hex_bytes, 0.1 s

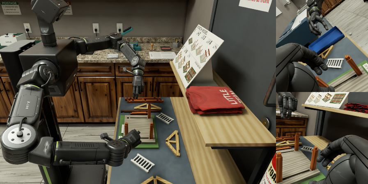R -37 604 635, -14 76 64, 76 -33 56, 34, tips 13 16 105, 20 62 105, 5 63 105, -8 34 56, -18 33 50. L -16 559 932, -8 98 -20, -9 19 98, 29, tips 12 -20 104, 20 -62 106, 5 -62 105, -8 -34 55, -18 -33 50. Base. Camera 812, 0 50 87, 100 0 0

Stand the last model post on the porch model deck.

80080080080080080094F80080080080080080080080080080080080080080080078C8E38857CB7FD810B20800800800800800800800800800800800800800800800800800800
